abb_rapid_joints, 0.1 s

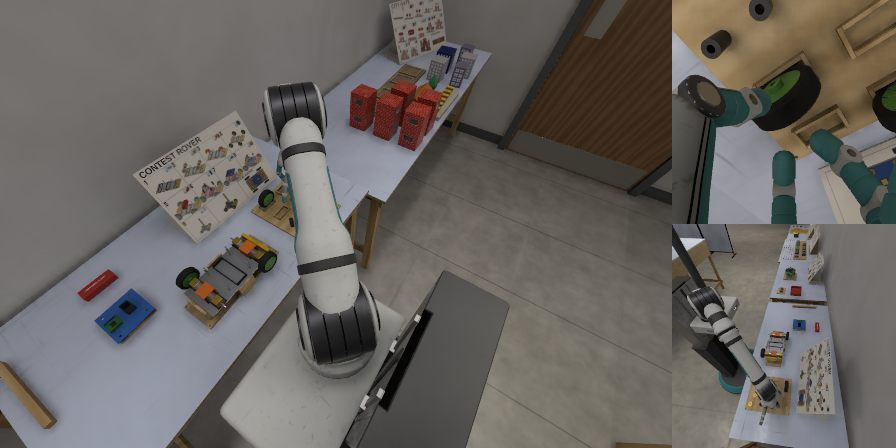R joints 43 54 76 0 50 -44, 535 -435 956, 0 0 -100, 100 3 0, 40, tips 0 -28 147, 112 -37 129, 16 22 147, -16 23 147, -112 -36 130. Torso joints 799. Base. Camera -17 123 1735, 32 -49 -81, -83 -55 0
MoveAbsJ [42.6,54.2,76.1,0.3,49.7,-44.3], vmax, fine, tool0;
g_MoveTo 39.6;
Set_thumb [0.0,-27.9,146.7];
Set_index [112.3,-36.9,129.0];
Set_middle [16.1,22.4,146.7];
Set_ring [-16.3,22.6,146.6];
Set_little [-111.9,-36.1,129.9];
Set_torso [798.6];
Set_base [0.0,0.0,0.0];

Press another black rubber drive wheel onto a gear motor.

MoveAbsJ [42.4,56.1,75.2,-0.1,48.5,-43.3], vmax, fine, tool0;
g_MoveTo 32.2;
Set_thumb [0.0,-22.6,144.7];
Set_index [111.7,-36.2,129.5];
Set_middle [13.0,18.2,144.7];
Set_ring [-13.7,18.9,144.6];
Set_little [-110.6,-35.6,131.3];
